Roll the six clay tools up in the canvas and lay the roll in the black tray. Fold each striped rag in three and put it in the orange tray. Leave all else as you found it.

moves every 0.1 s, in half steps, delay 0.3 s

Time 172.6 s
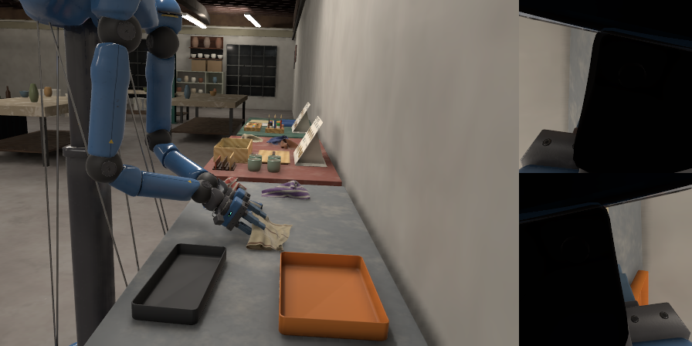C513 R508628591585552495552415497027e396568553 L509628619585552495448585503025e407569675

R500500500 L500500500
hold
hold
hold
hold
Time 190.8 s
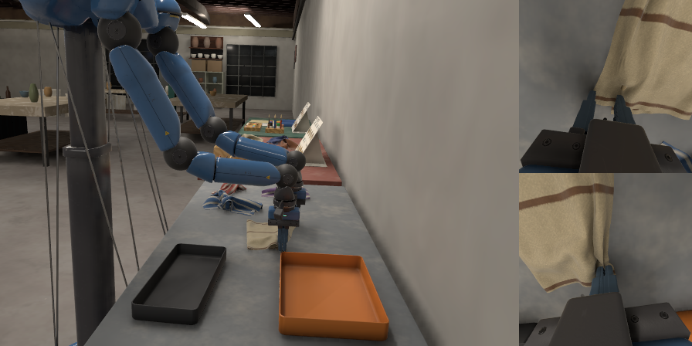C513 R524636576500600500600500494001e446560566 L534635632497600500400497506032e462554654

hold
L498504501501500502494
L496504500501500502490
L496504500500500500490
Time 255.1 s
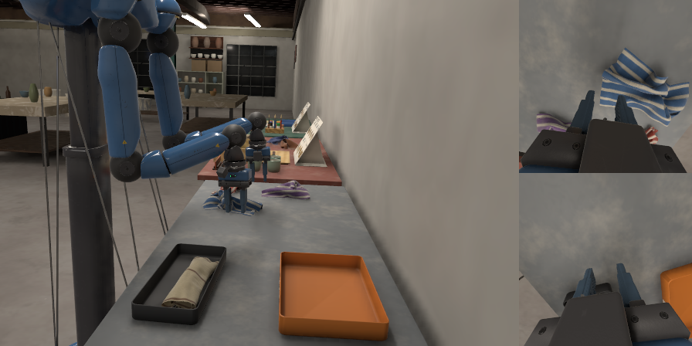C513 R487608583505600498598495480037e410569561 L505606677507600500400507505036e424569669

R516502594500508500500 L501504522
R515502593503508501500 L499506523499500503497
R515502593503508501500 L498506522
R515504593502508499500 L498506522
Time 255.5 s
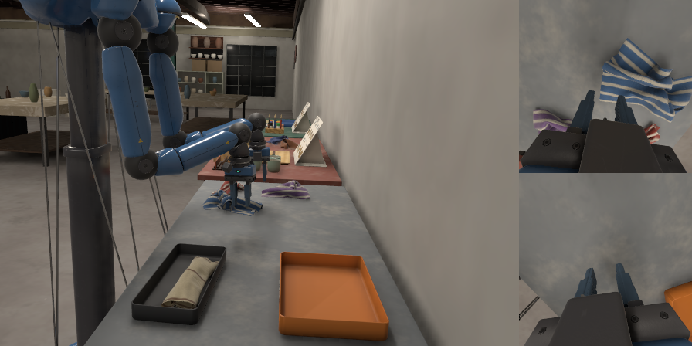C513 R491609604505600498596494474034e420568567 L505608682507600500400507503036e425569670

R515506593500508500500 L499508523500498500500
R512510592501508502500 L499512523
R509518591503508501500 L500522521501498502500
R507528587503510501497 L499530519502498504500
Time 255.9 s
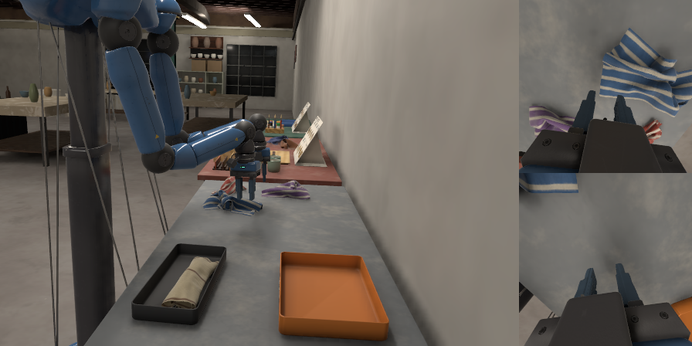C513 R494610625505600498595495468034e429565577 L505609687506600499400506503033e426569671

R503536580502510504497 L498538517500498504500
R500542571503510505500 L499542514500498504500
R499540560504510503500 L500538512
R498534549504508503500 L498532508499500503500
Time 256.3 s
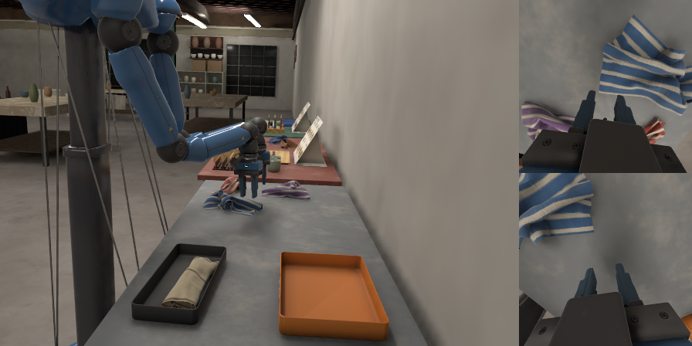C513 R496614645504600498592496461034e437559590 L505614692504600500400504502033e426569671

R499524535504506503500 L497524506499500503500
R499516523503504501500 L498518505501500502500
R498508513
hold
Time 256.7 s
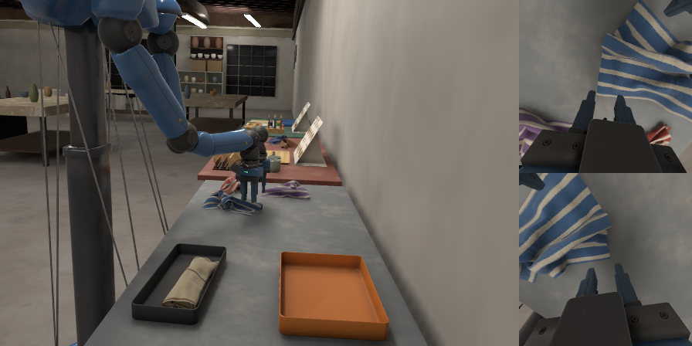C513 R496623659501600499589499455031e443552600 L505623694501600499400501501033e427568672

hold
L499500498
R500502500
R500508500 L500508500500498500500
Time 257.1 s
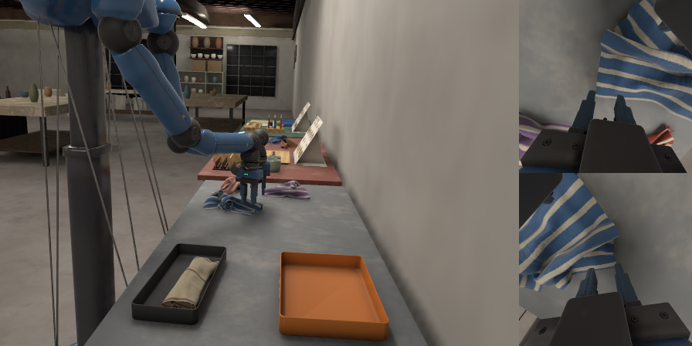C513 R496625662500600500588500453031e444550603 L505625695500600500400500501033e428568672

R499516498 L499516503
R501524497 L500524504500496500500
R501528497500502500500 L499528503500496500497
R499528498 L499528503500496500500
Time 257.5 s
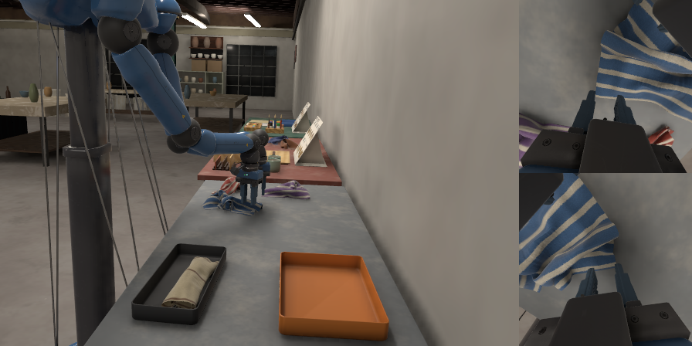C513 R496626662500600500588500453031e444550603 L504626695500600500400500500033e428568672

R499524498 L497524504
R500520500 L497520504500498500500
R500516500 L498516501500498500500
R500510500 L500512500
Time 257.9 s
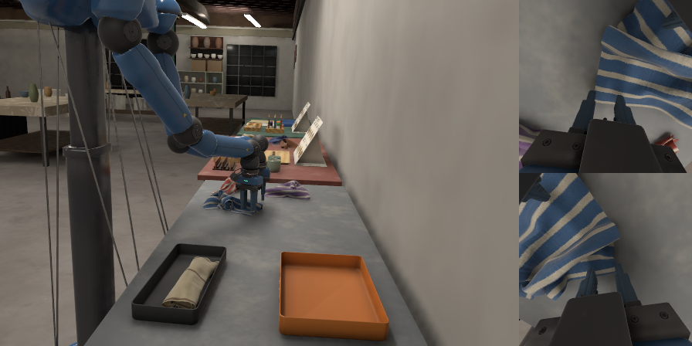C513 R496632662500600500588500452031e446548604 L504632696500600500400500498030e428568672

R500508500 L500508500500498500500
hold
R499504498
hold
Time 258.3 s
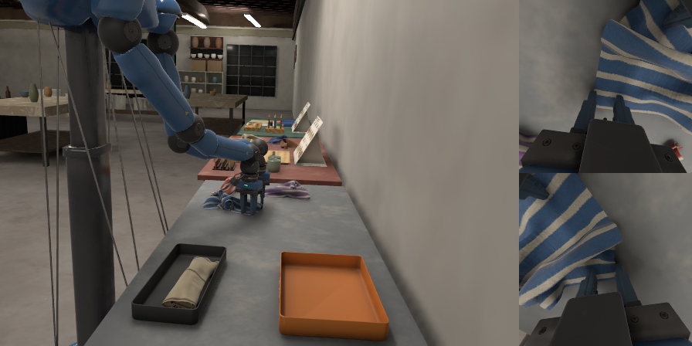C513 R496636662500600500588500453031e447547606 L504636696500600500400500496030e428568673

hold
R497504499500500500492 L496504502500500500494
R496504500500500500490 L496504500500500500490
R494504501 L493502499
R492504502498500501490 L493502499500500500490
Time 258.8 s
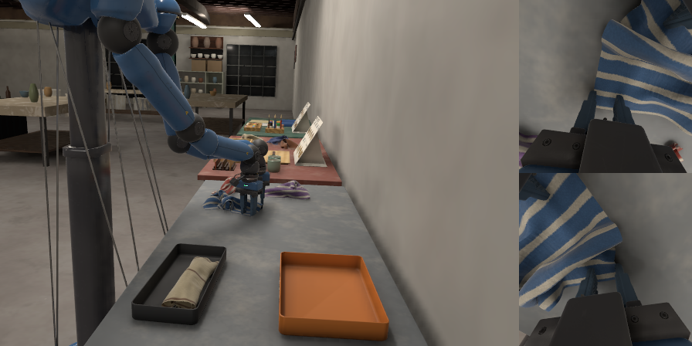C513 R496636662500600500588500453031e447546606 L504636696500600500400500496030e428568673

R494504501498500501493 L494502501500500500490
R494504501500500500490 L494504501
R494504501500500500496 L496504500500500500497
R494504501500500500495 L493502499500500500493
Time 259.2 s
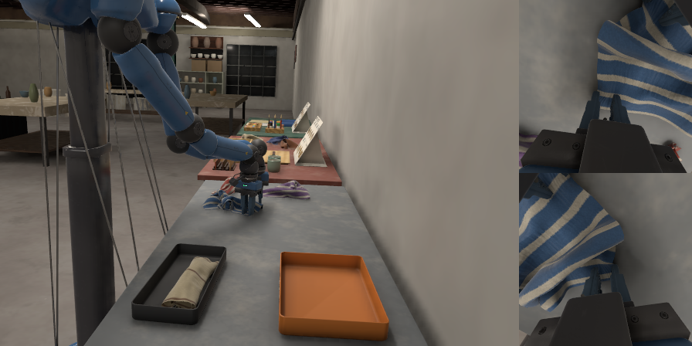C513 R495636662500600500588500452019e447546606 L503636696500600500400500496021e427568672

R492504502 L491504500500500500494
R490504503500500500494 L489504501
R492504502
hold
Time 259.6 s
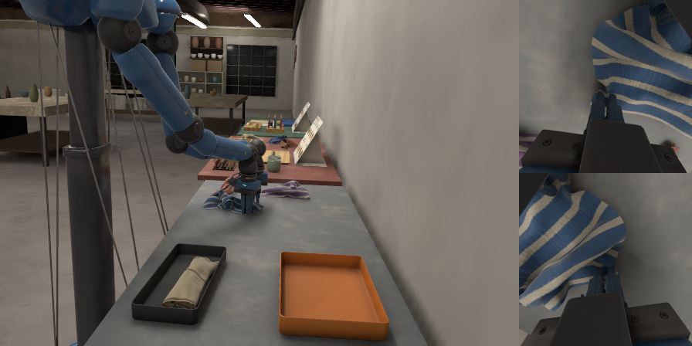C513 R494636663500600500588500452011e446547606 L502636696500600500400500496008e426569672

hold
hold
hold
hold
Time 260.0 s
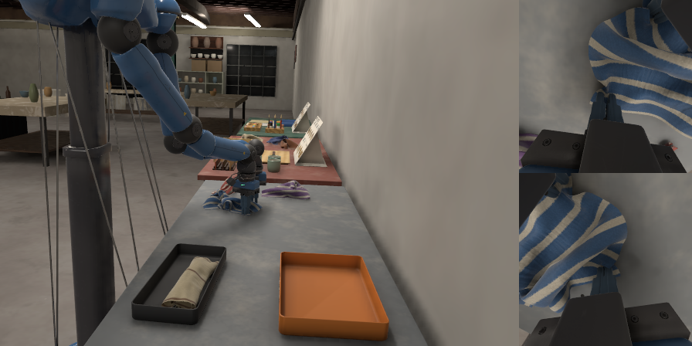C513 R493636663501600500588499452000e445548606 L501636696501600500400501496006e425569672

R497502499 L497500499
R497500499 L496496500
R497496499 L497490499
R497494499 L498486501
R500492500 L497482499
R500490500500500500523 L497482499
R502490499 L497488499
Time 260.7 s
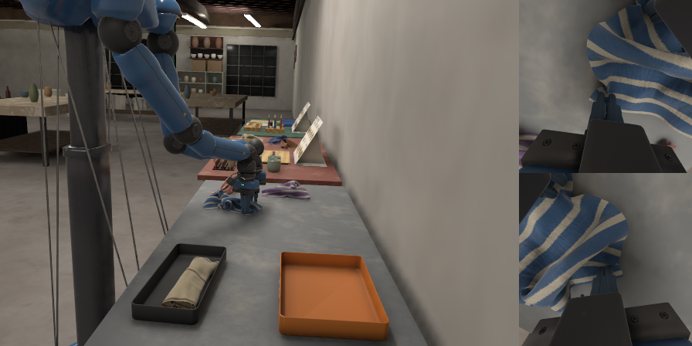C513 R493636663500600500588500452000e445548606 L500635696500600500400500496006e424569672

R504492498500500500540 L498494501
R504492500500500500540 L498496501
R502494499500500500540 L498496501
R502496499500500500535
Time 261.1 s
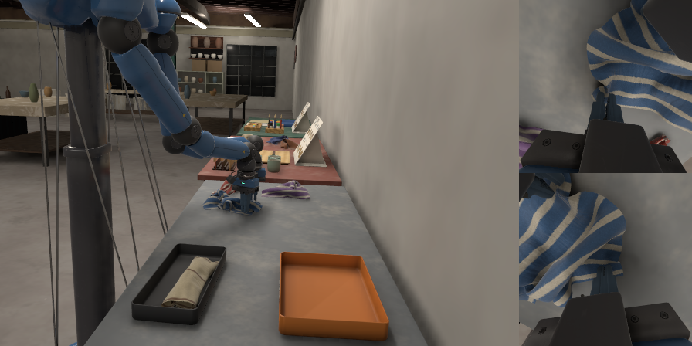C513 R493634663500600500588500452000e444549605 L500632696500600500400500496006e424569671

L497498499
hold
hold
hold
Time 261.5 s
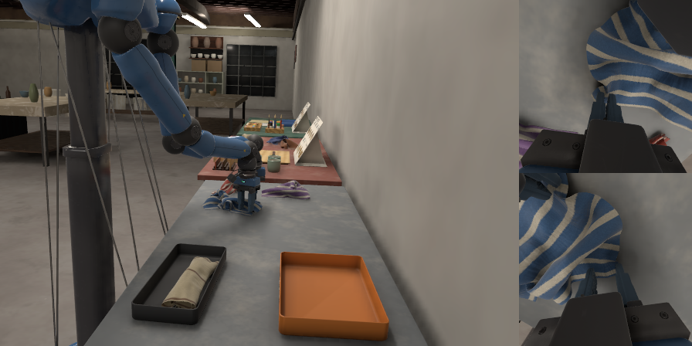C513 R493633663500600500588500453039e444549605 L500631696500600500400500496006e423569671

hold
R500504500500502500500
R500510500
R497512499500502500497
R497514499500502500497
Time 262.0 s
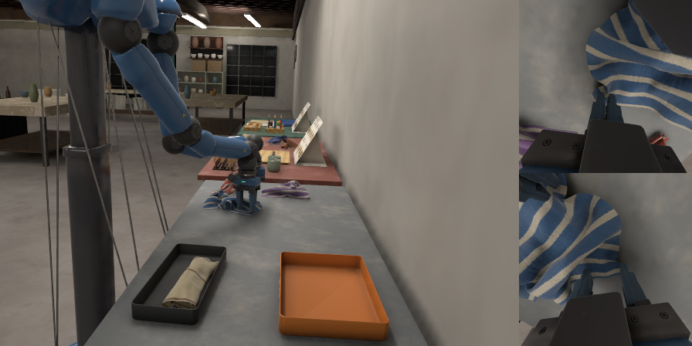C513 R493633663500600500588500452046e444549605 L499631696500600500400500496006e423569671

R497512499
R500508500500502500500
hold
hold
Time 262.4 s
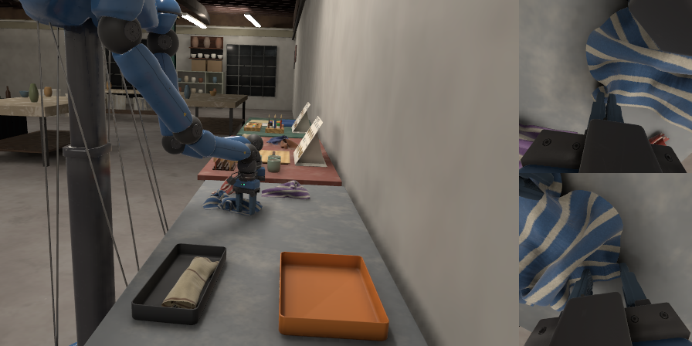C513 R493636663500600500587500451044e445548606 L499631696500600500400500496006e423569671

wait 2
R497502499500500500494
R497502499500500500490
R496502502500500500490
R496502502500500500490
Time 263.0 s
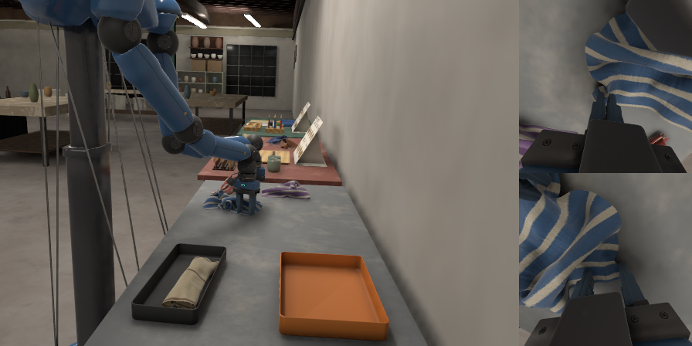C513 R493636663500600500587500450043e446547606 L499631696500600500400500496006e423569671

R496502500
R496502500500500500497
hold
R496502500500500500495
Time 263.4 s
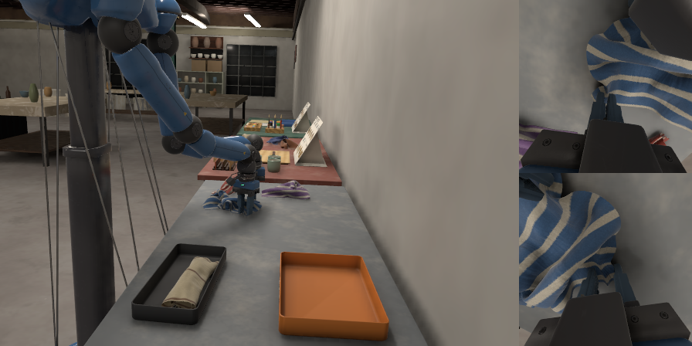C513 R493636663500600500587500450028e445547606 L499631696500600500400500496006e423569671

hold
R496502500500500500495
R496504500
R496502500498500501496
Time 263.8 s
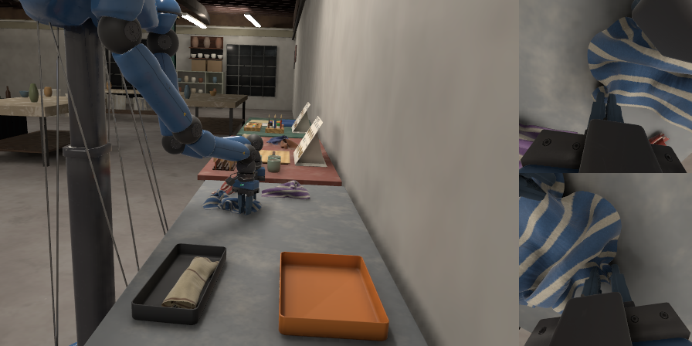C513 R492636664500600500587500450020e445548606 L499631696500600500400500496006e423569671

R496502500
R496504502500500500494
R495502503500500500494
R494502501
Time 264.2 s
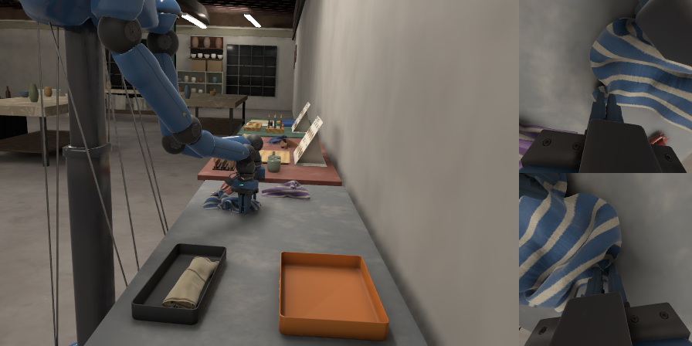C513 R492636664500600500587500450012e445548606 L499631696500600500400500496006e423569671

hold
hold
hold
R499488494499494498500 L499488498499504498500
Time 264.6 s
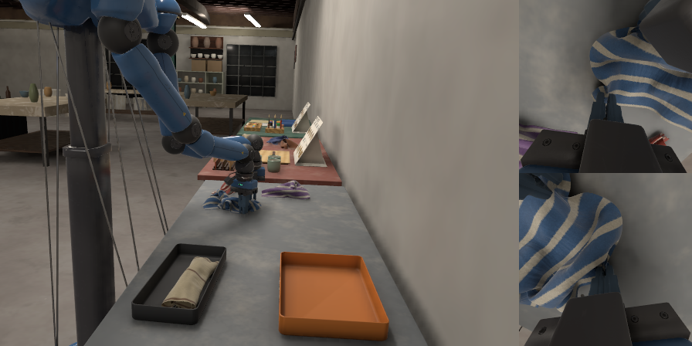C513 R491636664500600500587500450004e444548606 L499631696500600500400500496006e423569671

R498470488499488494500 L498472496499506494500
R499450482497482490500 L495458496499510489500
R498434476495478487500 L493446495499512487500
R499424473494476485500 L492438493501514486500
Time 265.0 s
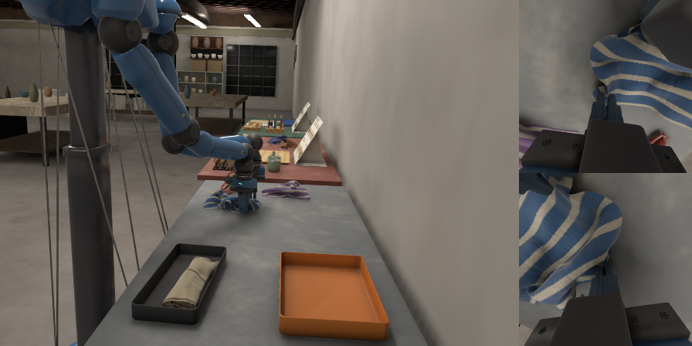C513 R491634664501600499588498453003e443549605 L499629696502600499400502498006e423569671

R500422470494474485500 L494436489500514484500
R503422469494476485500 L497434486498512483500
R506424465495480482500 L499434482498510483495
R510426460494482481500 L503434476498506480500
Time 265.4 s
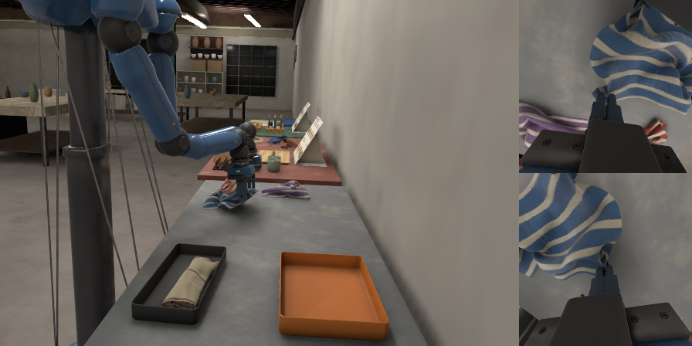C513 R490619658512599497594488469003e436557597 L498617695512599499401512507002e417569669

R514428456496486480500 L508432468498502480500
R518430449495490478500 L508432461497498479500
R520434445495492478500 L511432457496496477500
R520436445497492479500 L513432457497496479500
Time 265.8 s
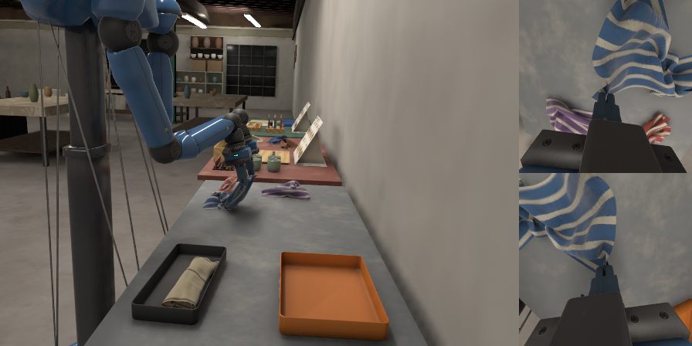C513 R492602650526596497595474484003e430561590 L498602690526596497404527513002e411569667

R520436445496494477500 L514432456497494479500
R522438444496496477500 L513434454496494477500
R522440444497496479500 L515436453497496479500
R523440442498496480500 L518438449498496480500
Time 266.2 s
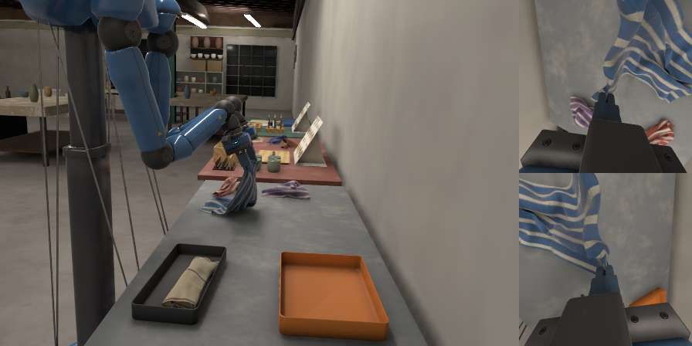C513 R496587638542591497590458491003e426565583 L501586681542591496410542510002e407569666

R526442440497498481500 L522440444498498480500
R528448439497498481500 L525444443497498481500
R530450438498498483500 L526448440498498483500
R530452435498500485500 L529452436498500485500
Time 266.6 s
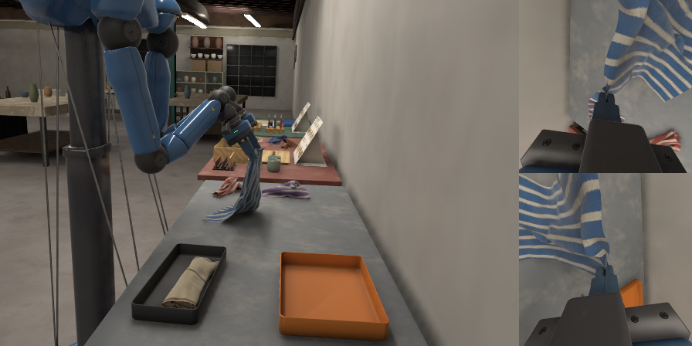C513 R501574625556583497583444494003e422567577 L504572670556583497417556506002e406569667

R529454433498500485500 L530452435498502485500
R529454433498500485500 L530452435498500485500
R529454433498502485500 L530454435498500485500
R530456438498502485500 L530456438498500485500
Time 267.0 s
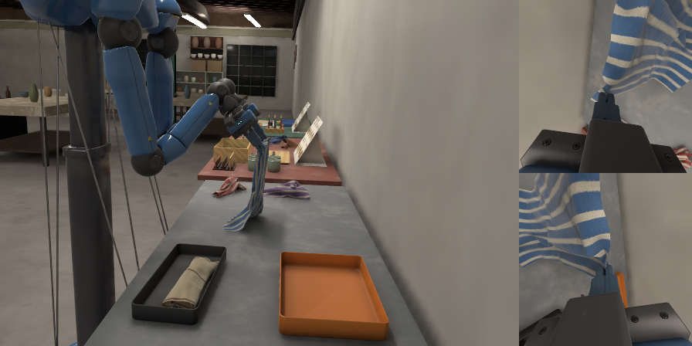C513 R508563611566575496575434496003e421568573 L510561656566575496425566504002e411569668

R527458442499500487500 L527458442498500485500
R522464449499500487500 L522462449500502488500
R518470458499500489500 L516470459500502491500
R513476470499500494500 L513478470498500492500
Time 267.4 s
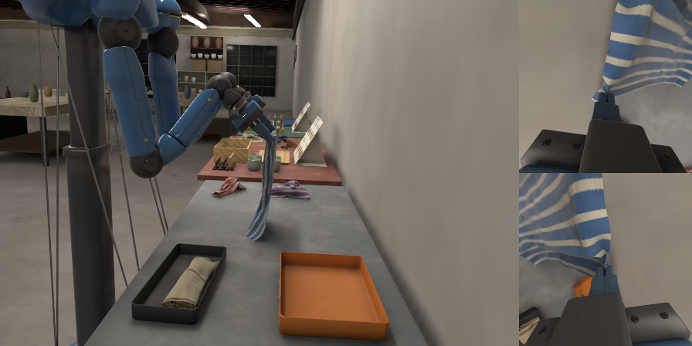C513 R514553597574567496567426496003e421568569 L517551642574567496433574503002e421569665

R509484479500500496500 L509484479499500494500
R504492491 L504490491
hold
R500498500499502498500
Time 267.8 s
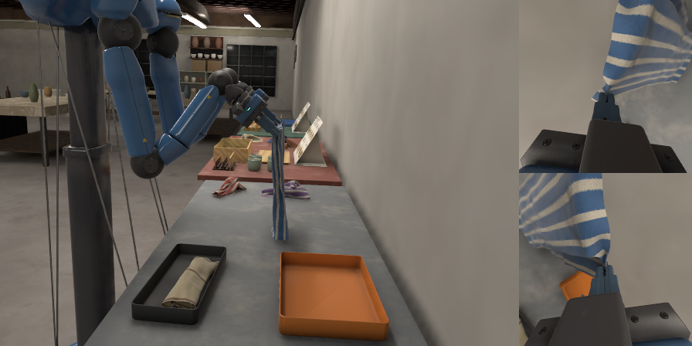C513 R518547588578562496562422497003e422568567 L521544633578562495438578503002e427568661

L500500500
hold
hold
hold
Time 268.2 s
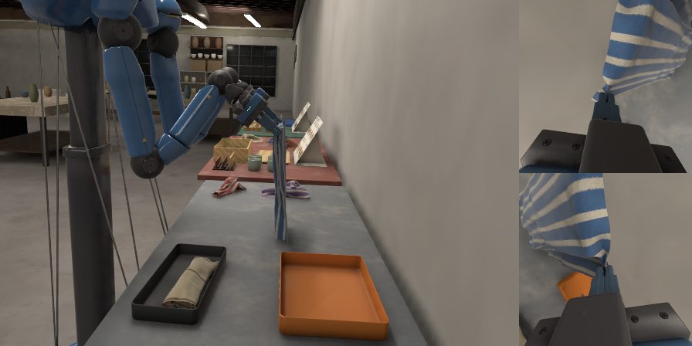C513 R518546587579561495561421496003e422568567 L521544633579562495439579504002e429568660

hold
hold
hold
hold
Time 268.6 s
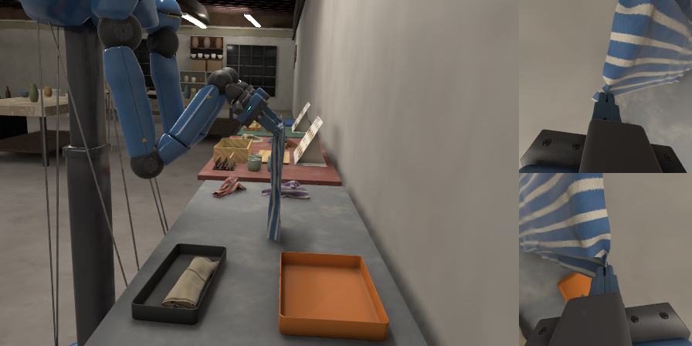C513 R519546587579561495561421496003e422568567 L521544632579562495439579504002e429568660

hold
hold
hold
hold
